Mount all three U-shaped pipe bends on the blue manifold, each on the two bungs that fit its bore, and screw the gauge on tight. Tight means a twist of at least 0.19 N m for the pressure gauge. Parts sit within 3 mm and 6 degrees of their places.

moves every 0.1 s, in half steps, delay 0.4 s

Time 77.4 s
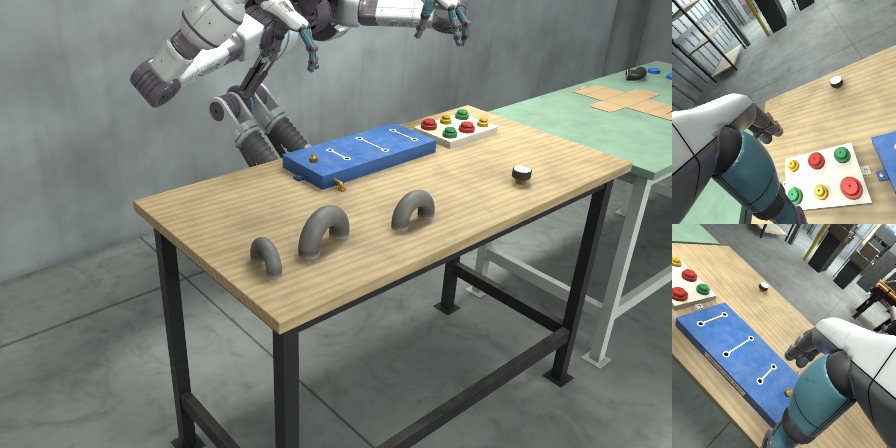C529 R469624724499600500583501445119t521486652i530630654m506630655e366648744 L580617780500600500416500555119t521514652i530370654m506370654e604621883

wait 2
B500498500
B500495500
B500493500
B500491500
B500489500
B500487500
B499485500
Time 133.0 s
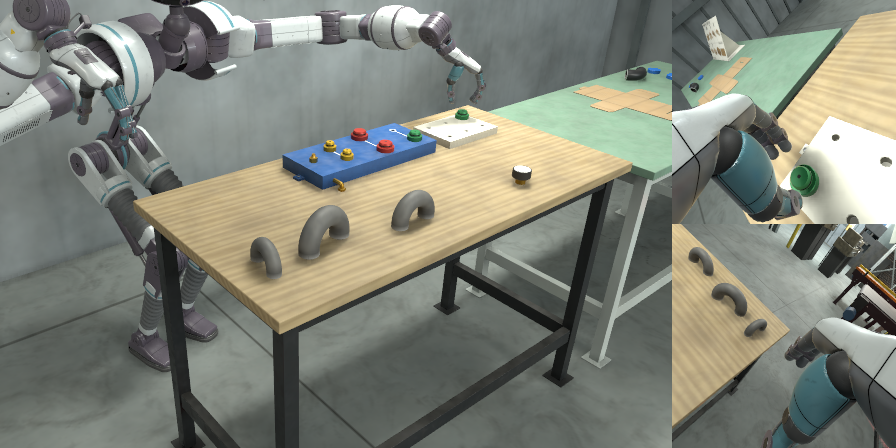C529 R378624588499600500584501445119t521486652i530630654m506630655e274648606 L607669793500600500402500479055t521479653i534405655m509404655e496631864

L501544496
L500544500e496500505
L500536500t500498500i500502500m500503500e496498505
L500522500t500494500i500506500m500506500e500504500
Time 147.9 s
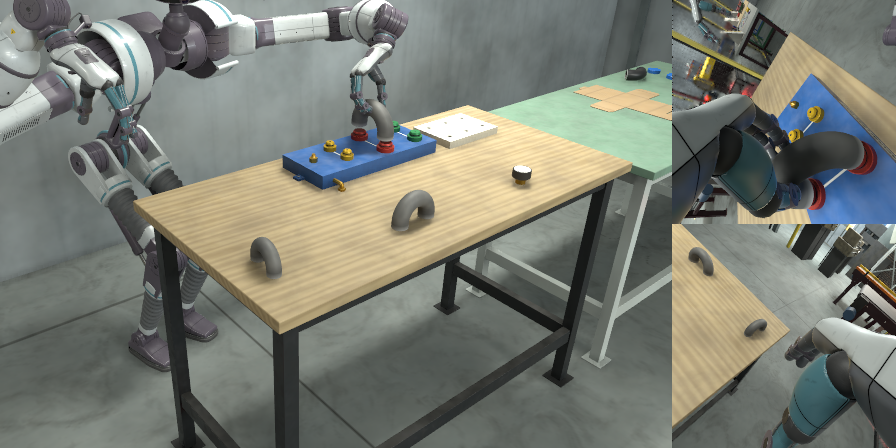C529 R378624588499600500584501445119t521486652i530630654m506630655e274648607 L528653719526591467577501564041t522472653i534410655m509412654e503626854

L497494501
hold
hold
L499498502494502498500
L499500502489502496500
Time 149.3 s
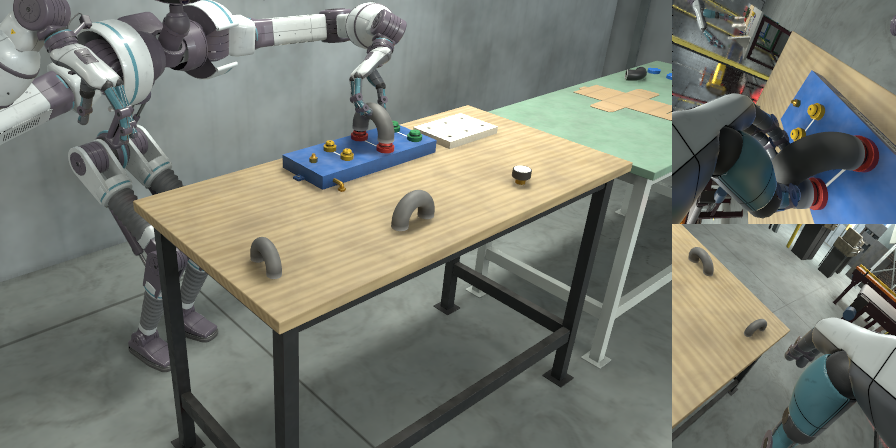C529 R378624588499600500584501445119t521486652i530630654m506630655e274648607 L528656719528587459577505563041t521472653i534410655m509411654e500628858

L499506502t499484497i498510498m500507498
L499502502t499487497i498508498m500505498
Lt498489498i499507499m501504499
Lt498490498i499506499m501503499
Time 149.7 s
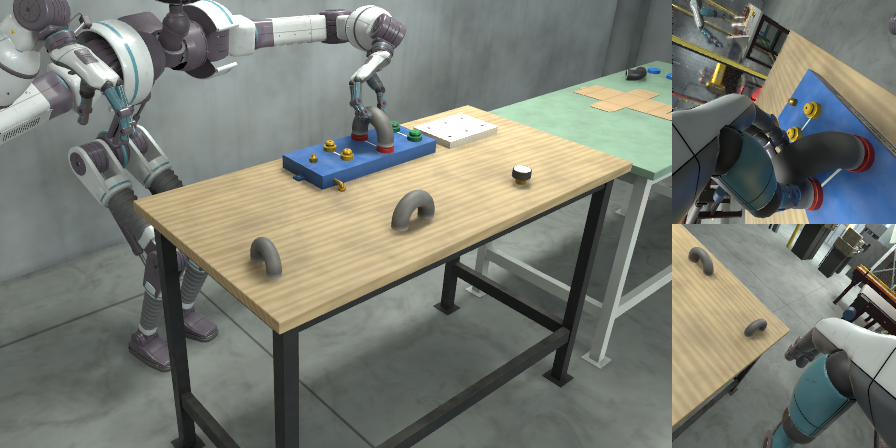C529 R378624588499600500584501445119t521486652i530630654m506630655e274648607 L528659719528587459577505563041t521472653i534410655m509411654e500629858

Lt498488498i499507499m500504499
L500504500t499490498i499506499m500503499
Lt500497500i500502500m500501500
L500500500t500501500i500499500m501500500
Lm500499500
L500498500t500501500i500499500
L500492500i500499500m500499500
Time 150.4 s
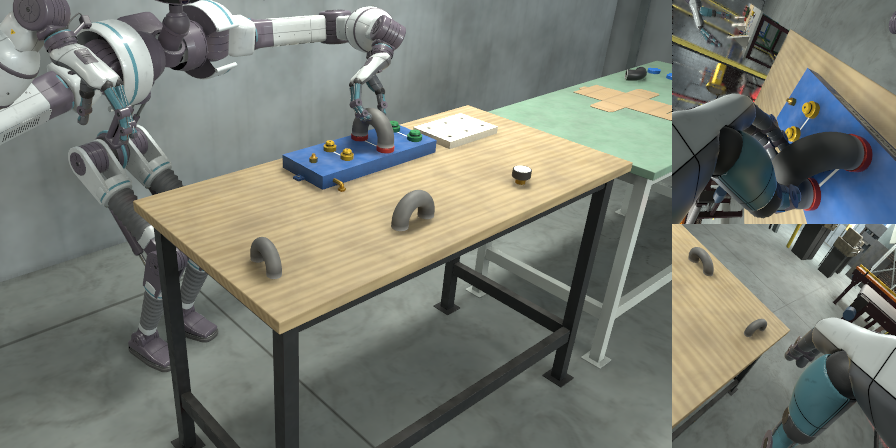C529 R378624588499600500584501445119t521486652i530630654m506630655e274648607 L528659719528587458577505563043t521474653i533410655m509411654e500630858

L500482500t500503500i500497500m500497500
L499464497t500506500i500494500m500494500
L496450492i500496500e509484486
L488448473t500503499e517482472
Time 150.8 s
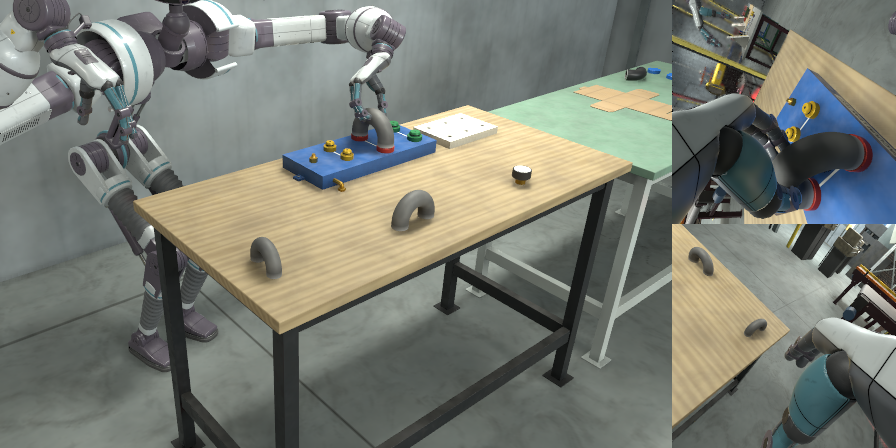C529 R378624588499600500584501445119t521486652i530630654m506630655e274648607 L528658719528587459577505563046t521475654i533408655m510410654e500629858

L477454453t500497499i500503499m499502500e524482457
L467468428502502501500t500494500i500502500m499501500e532484439
L459480411t501488499i500505499m500504499e537484424
L454498401502502501500t500499500i500502500m500502500e540492416
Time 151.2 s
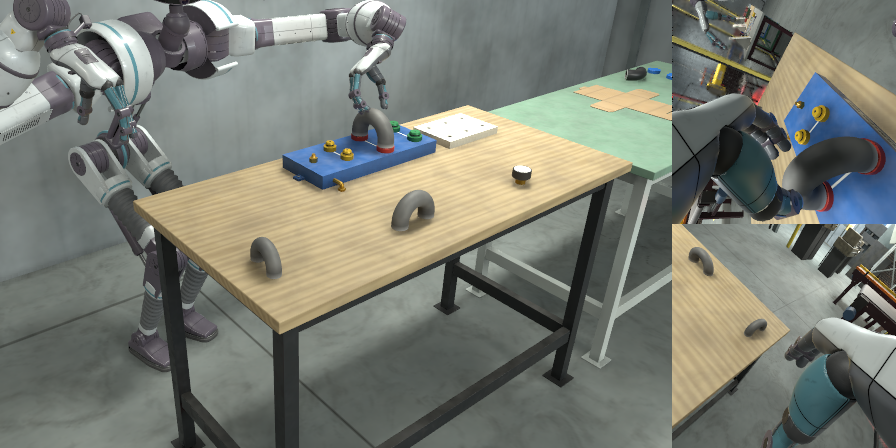C529 R378624588499600500584501445119t521486652i530630654m506630655e275648606 L527649717528587459577505563057t521481653i533403655m510404654e502627856

L453504399501502498500t500495500i500504500m500504500e537494411
L453510399501504498500t499505501i500500501m500500501e533494410
L452510400500504500500e529496411
L452514400t500504500e525496403
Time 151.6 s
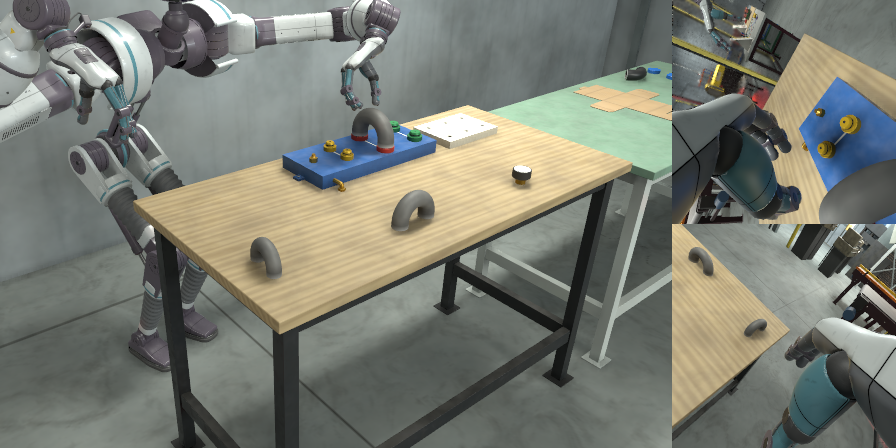C529 R378624588499600500584501445119t521486652i530630654m506630655e274648607 L519645699527587460578504562044t522472653i533408654m509407654e509624841

L451512400500502500500e521492402
L451512400e517492402
L452516400500502500500e513496401
L453514399500502500500e509496396
